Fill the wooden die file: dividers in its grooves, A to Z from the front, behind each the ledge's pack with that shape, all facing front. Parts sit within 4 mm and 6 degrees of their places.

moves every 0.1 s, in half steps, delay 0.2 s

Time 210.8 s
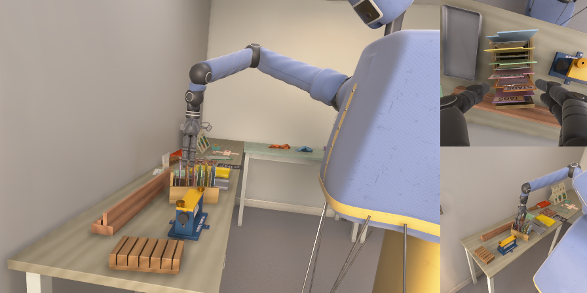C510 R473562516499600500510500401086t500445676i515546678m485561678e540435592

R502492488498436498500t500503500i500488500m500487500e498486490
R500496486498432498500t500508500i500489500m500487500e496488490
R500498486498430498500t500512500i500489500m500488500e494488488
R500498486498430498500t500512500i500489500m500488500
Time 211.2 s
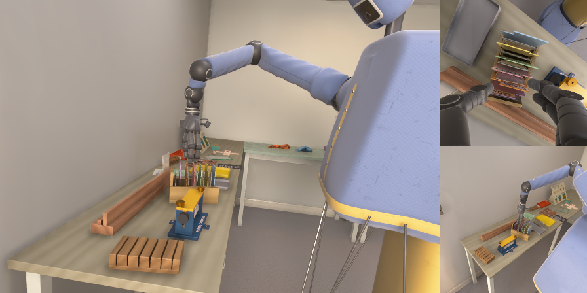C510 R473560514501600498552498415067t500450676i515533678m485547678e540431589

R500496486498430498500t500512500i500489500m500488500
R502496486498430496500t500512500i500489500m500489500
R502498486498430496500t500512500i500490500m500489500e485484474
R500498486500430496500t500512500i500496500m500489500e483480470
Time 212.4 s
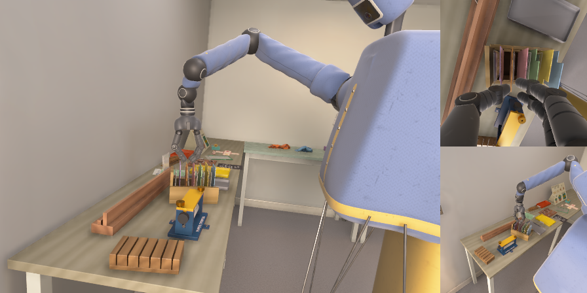C510 R473560508508600501598491520008t500484676i515512678m485516678e533422576

Rt500506497i500495498m500495498
Rt500500501i500501500m500499500
Rt500499501i500502501m500500501
Rt500497502
hold
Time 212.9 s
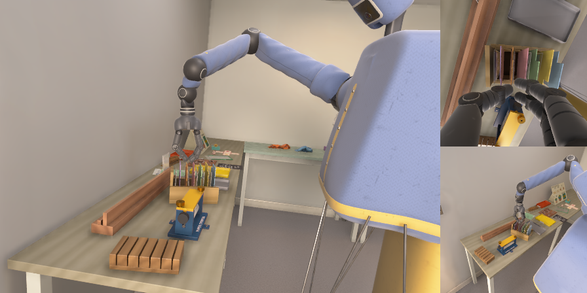C510 R473560508508600501598492520004t500486676i515512677m485513677e533422576

hold
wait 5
R500510498502500500500
R498522496
R498526496
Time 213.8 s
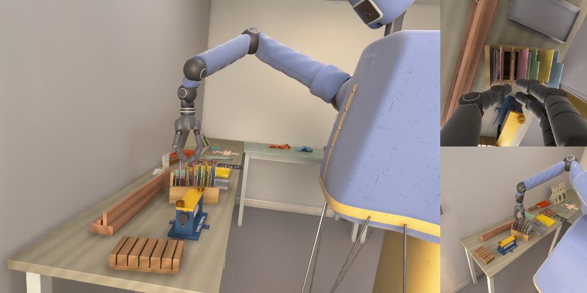C510 R473561508508600502598492520006t500485677i515513678m485514678e533422576

R500520498
R502518498
R504516498
R502508496
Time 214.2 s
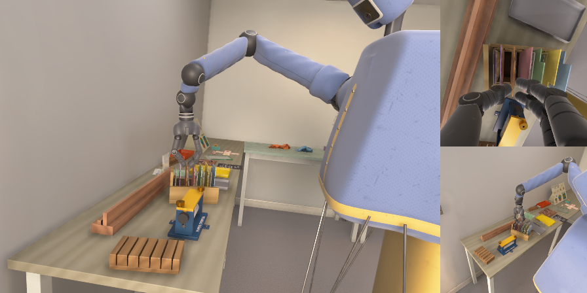C510 R472567508509600502598491520006t500485677i515513678m485514678e530426575

R502502496
hold
hold
Rt500505500i500497500m500496500
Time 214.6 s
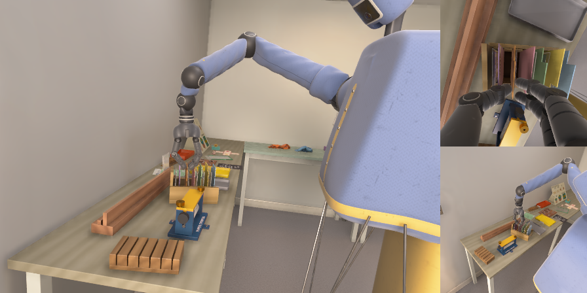C510 R472568508508600502598491520006t500485677i515513678m485514678e530427576

Ri500496500m500495500
Rt500505500m500495500
Rt500501500i500496500m500498500
Rt500505498i500498499m500497499
Rt500509496i500495498m500494497
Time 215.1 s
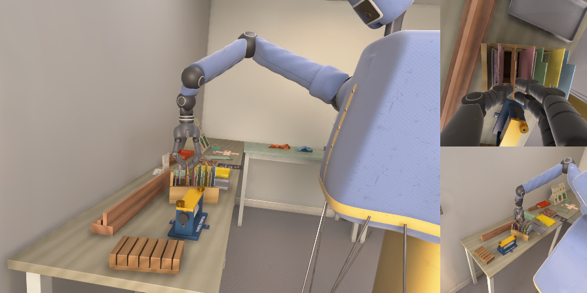C510 R473568508508600502598491520000t500489677i515511678m485511679e530427576

R502494498t500513494i500492496m500491496
R502474498m500491496e508484498
R502452498i500491496m500491496
R502442496
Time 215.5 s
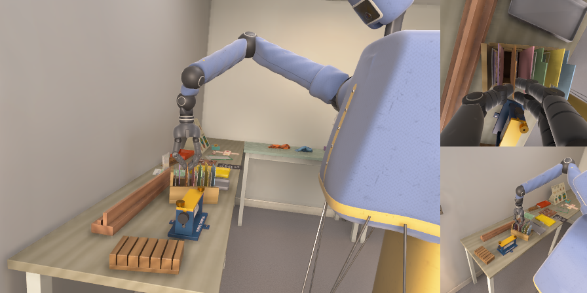C510 R473566508508600502598491520000t500490676i515510678m485510678e531425575

R502444496
R504466498
R508486500
R510498500
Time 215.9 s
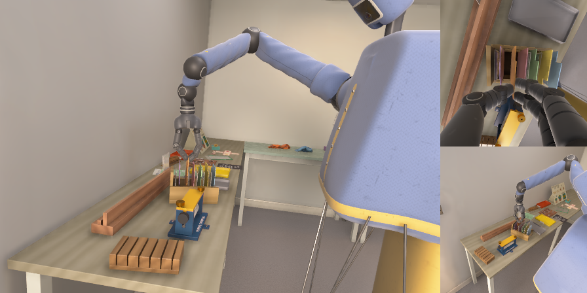C510 R473556508508600502598492520000t500490676i515510678m485510678e535419576

R510498500
R508498500
R506498498
R506498498
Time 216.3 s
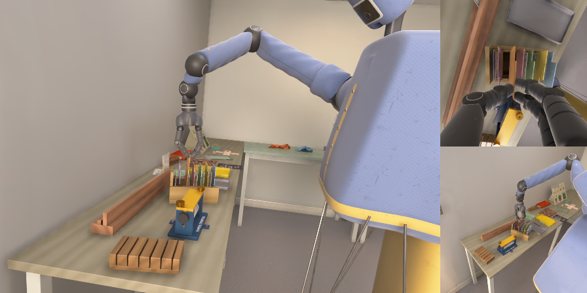C510 R474556508508600502598491520000t500490676i515510678m485510678e536419577

R506498498
R506498498
R506498498
R506496498
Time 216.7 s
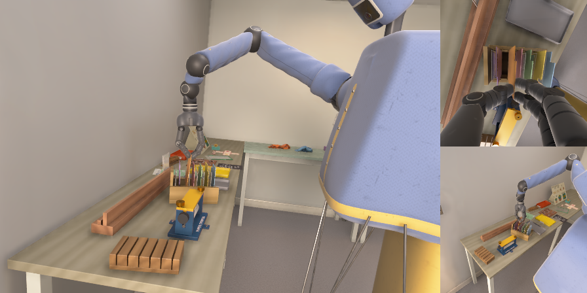C510 R475556508508600502598491520000t500490676i515510678m485510678e536419577

R506496498
R506496498
R508498500
R508498500
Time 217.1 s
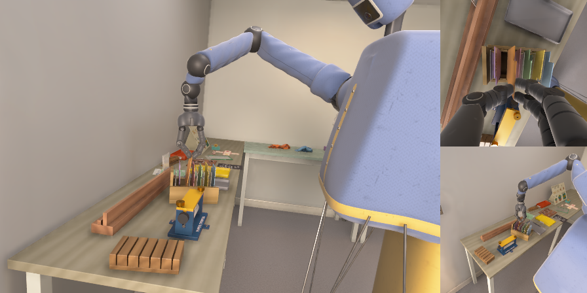C510 R476556508508600502598491520000t500490676i515510678m485510678e536419578

R508498500
R508496498
R506496498
hold
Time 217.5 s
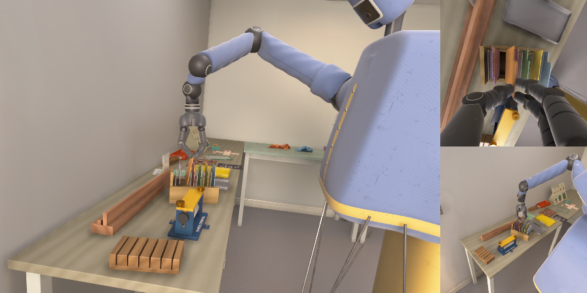C510 R478556509508600502598492520000t500490676i515510678m485510678e537419579

R504498498
hold
hold
R500498496
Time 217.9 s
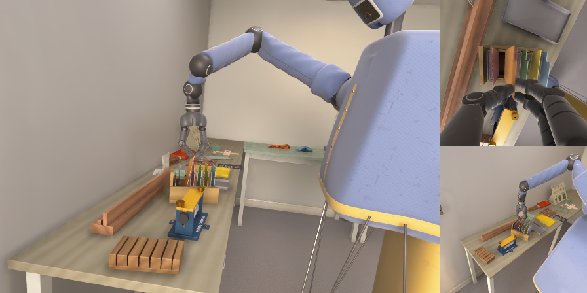C510 R478556509508600502598492520000t500490676i515510678m485510678e537419579

R498498496e496498494
R498496496
R498496496
hold
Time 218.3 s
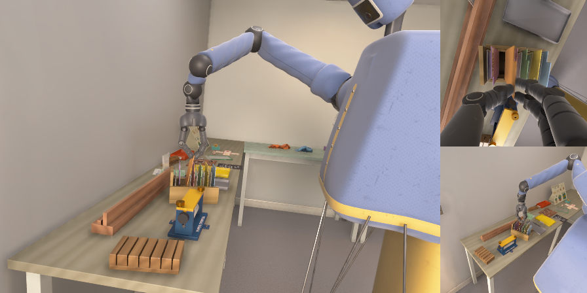C510 R478556509508600502598491520000t500490676i515510678m485510678e537418578

R496498498
R482498494
R468500491
R476518490
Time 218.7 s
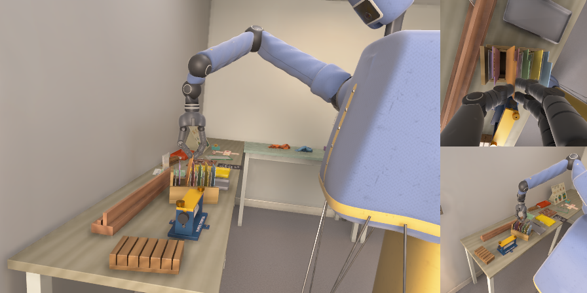C510 R476556508508600502598491520000t500490676i515510678m485510678e536419577

R492538494
R502548498
R504544500
R504530498e488520500
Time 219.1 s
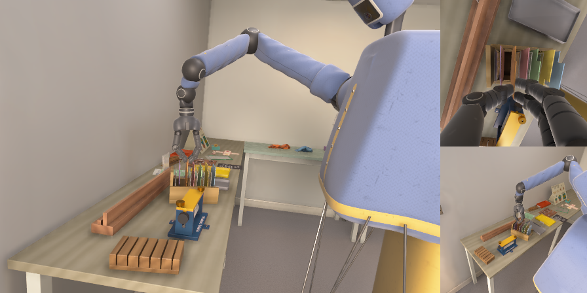C510 R472565508509600502598491520000t500490676i515510678m485510678e531424575

R502516496
hold
hold
hold
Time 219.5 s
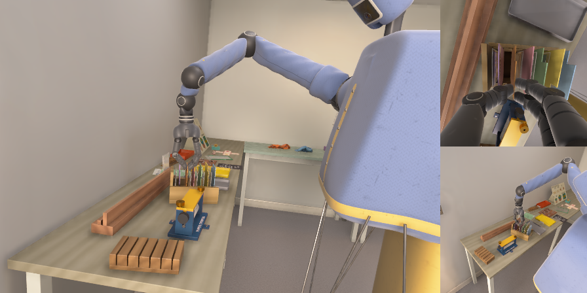C510 R472568508508600502598491520000t500490676i515510678m485510678e530426575

Rt500495500i500504500m500504500
Rt500495499
hold
Rt500496500i500504500m500504500
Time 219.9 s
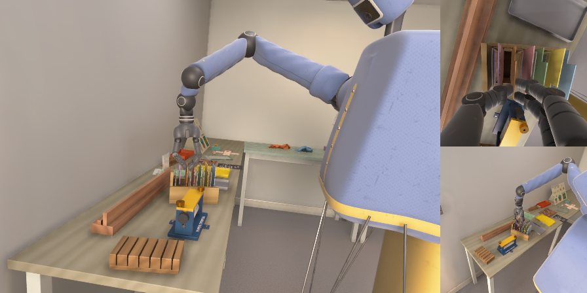C510 R473568508508600502598491520002t500487676i515512677m485512678e530426575

Rt500499500i500505500m500501500
R502498498t500501501i500505501
Ri500505502
Ri500504502
R502498498i500502502
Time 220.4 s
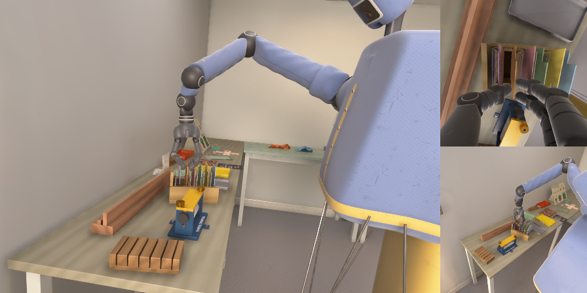C510 R472568508508600502598491520006t500485676i515514677m485514678e530426575

Ri500501501
Ri500500501
Ri500500501
R502496498i500500501
R502480498
R502462498i500501500
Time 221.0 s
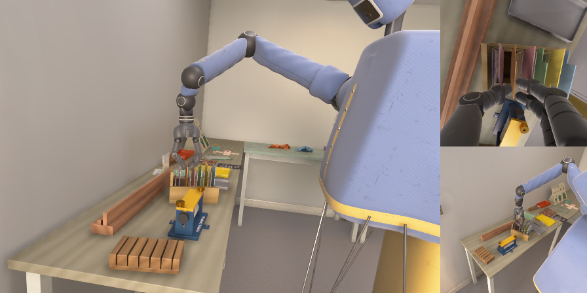C510 R472568508509600502598491520005t500486677i515513678m485514678e530426575

R502446496t500499500
R502442496
R502462496t500498500
R500486498
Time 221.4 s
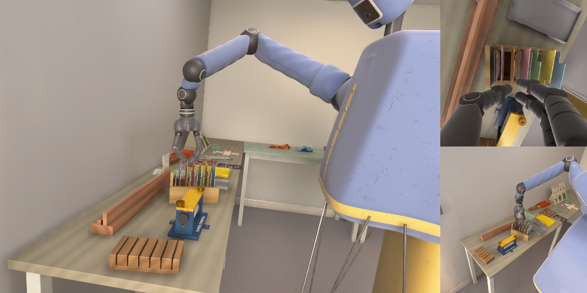C510 R473558508508600502598492520006t500486677i515514678m485514678e534421576

hold
hold
R492498516500488500500t500496500i500504500m500504500
R481496534500476502500t500487500i500513500m500513500e506512516
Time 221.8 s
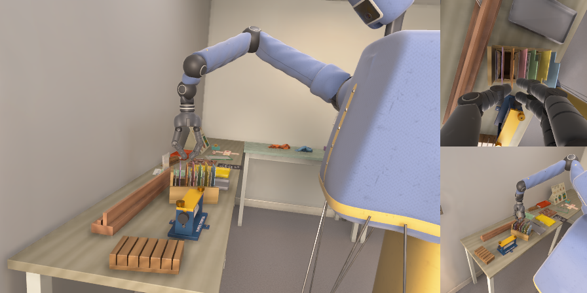C510 R472557508508600502598491520007t500484677i515514678m485514678e534420575

R473496547500470502500t500480500i500521500m500521500e509524530
R471498553500468502500t500475500i500526500m500526500
R471496555500466502500t500473500i500528500m500527500
R471494551498466504500t500474500i500526500m500526500e510518524
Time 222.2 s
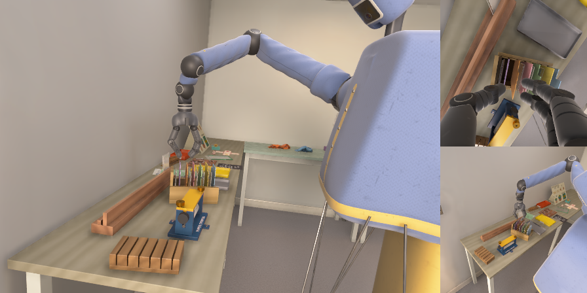C510 R467557518507600503592492539045t500465677i515533678m485533678e536423580

R471494551498466504500e511532534
R471498555500466502500e509524526
R471498555500466502500
R471496551500468502500
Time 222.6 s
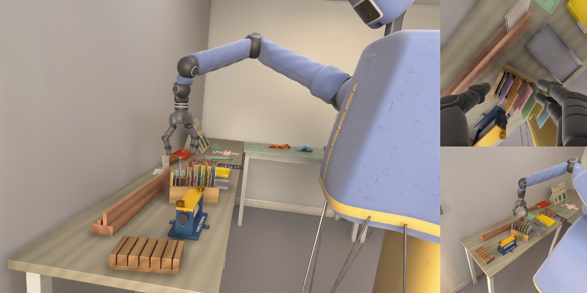C510 R460557530505600503578495562094t500440677i515557678m485557678e539426585

R471494553498466504500e508524524
R471496553498466504500e509534530
R471498555498466502500
R471496553500468502500
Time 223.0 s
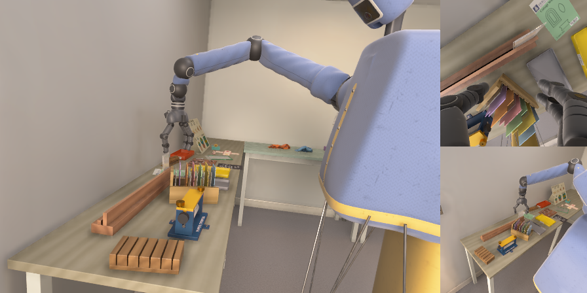C510 R453556543502600502558497581096t500440677i515558678m485558678e541429589

R471498553500468502500e502514510
R471500553498468502500e500534520
R471508553498472502500e496538516
R473518551500478502500
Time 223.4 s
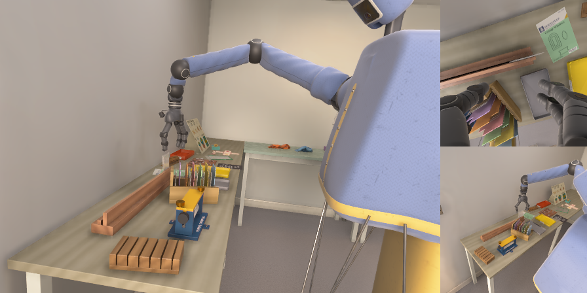C510 R447556553501600501539499592096t500440677i515558678m485558678e542432592

R477522540500484502500
R483522528500490502500
R492516514
R498504504
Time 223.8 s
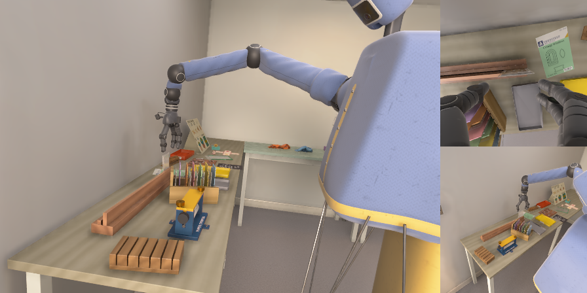C510 R441562563501600500527500596096t500440677i515558678m485558678e540436593

hold
hold
hold
hold
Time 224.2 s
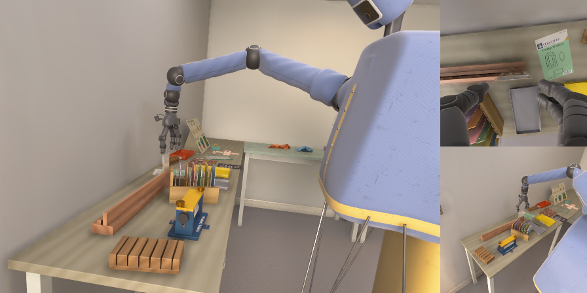C510 R441563564500600500527500596096t500440677i515558678m485558678e540437593

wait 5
R494506498500500494500
R488514496500498488500
R490522492
R498526494
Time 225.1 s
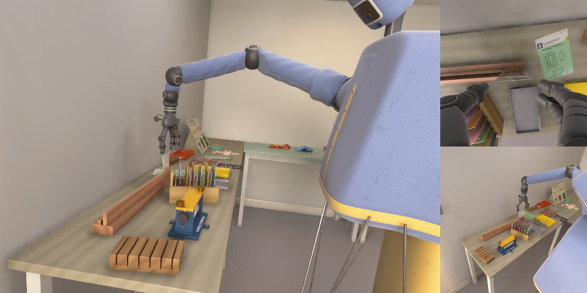C510 R439564564504600500526499596096t500440677i515558678m485558678e536438590

R504524498
R506520500e492534508
R504512498e492536510
Re494530508
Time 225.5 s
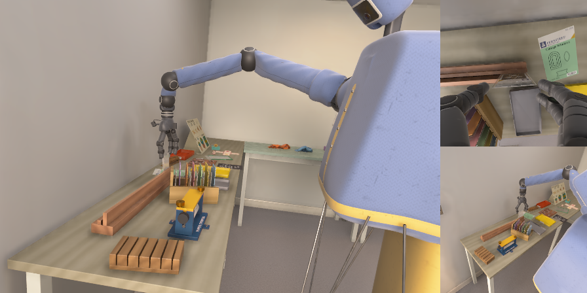C510 R439570564505600500526499597096t500440677i515558678m485558678e534442590

R500498496
hold
hold
hold
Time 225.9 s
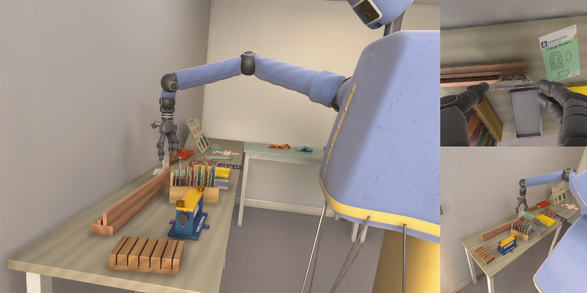C510 R439571564505600500526499597096t500440677i515558678m485558678e534445591

Rt500507500i500497500m500506500
hold
Ri500497500m500506500
Rt500504500m500506500
hold
Rm500505500
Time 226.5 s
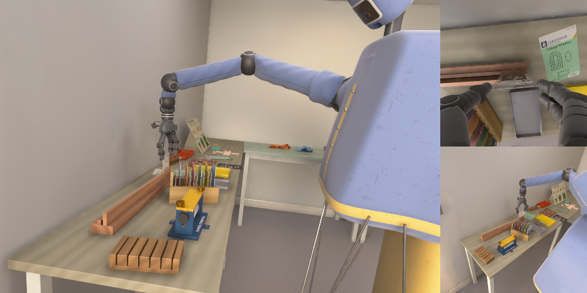C510 R439571564505600500526499597091t500446677i515556678m485564678e535445591

Ri500499500m500504500
Rt500502499i500498499
Rm500503499
Rm500503500
Ri500498500
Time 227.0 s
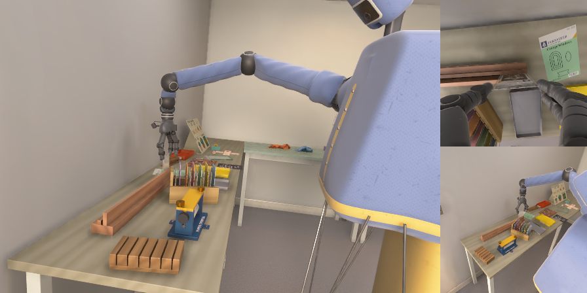C510 R439571564505600500526499597092t500448676i515555678m485570678e535445591

Rt500502500i500497501
Rt500503500i500498501m500502500
R502494498t500504501
R502490498m500502500
R502478496i500497500m500502500
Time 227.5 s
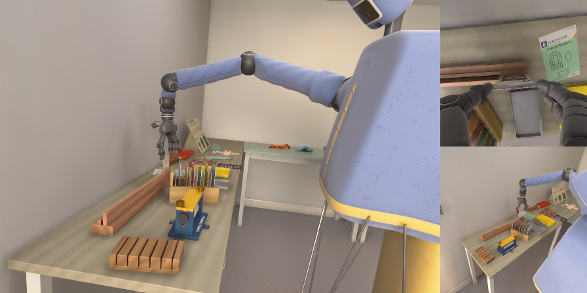C510 R439571564505600500526499597093t500449676i515556678m485574678e535445591

R502466496500502500500t500502500i500496500
R502450498500506500500t500500499m500502500
R502438498500512500500
R502428496500524500500
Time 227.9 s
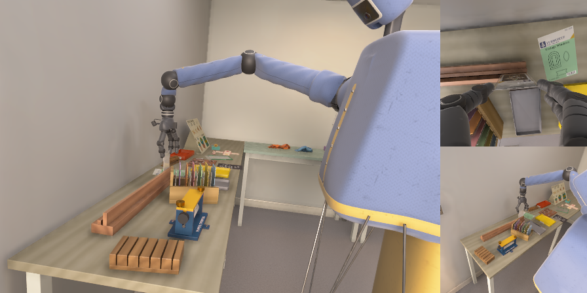C510 R439566564505600500527499596094t500450677i515556678m485576678e536442591

R502426496500536500500
R502426496500552500500e508476496
R504430494500562500500e508462488
R506436488502570500500e510464490
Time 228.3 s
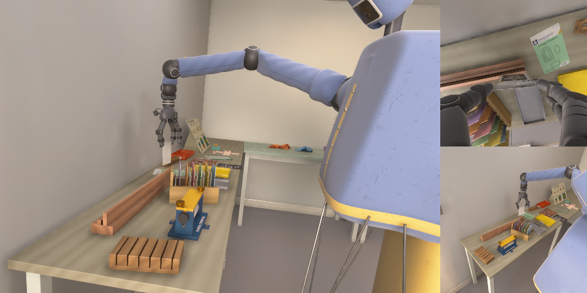C510 R439551564504600498547499588095t500448676i515555678m485577678e540436592

R508442484502574500500e510464490
R512452478502574500500e512474496
R517458472502574500500e512492506
R521468464500576500500e510506512
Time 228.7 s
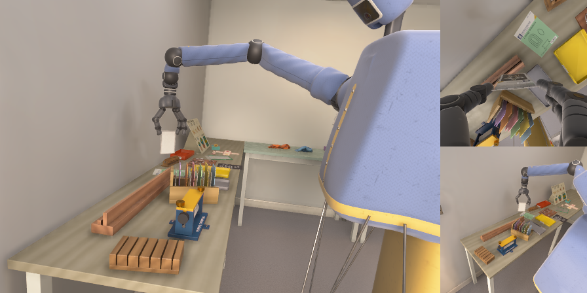C510 R440539561503600497585499552095t500448676i515555678m485577678e543427590

R523476458500576500500e510494504
R527484451502574500500e508484498
R529486445502570500500e504494502
R533492439500574500500e502506506
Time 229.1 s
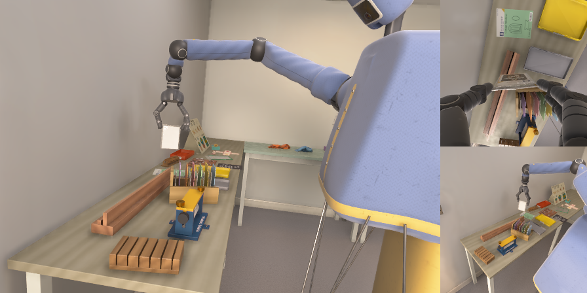C510 R445533554501600497600499498095t500448676i515555678m485577678e547425592

R535496439500574498500e498516506
R535496439500574498500e494518504
R535496437502576498500e490516502
R533498437502574498500e492494490
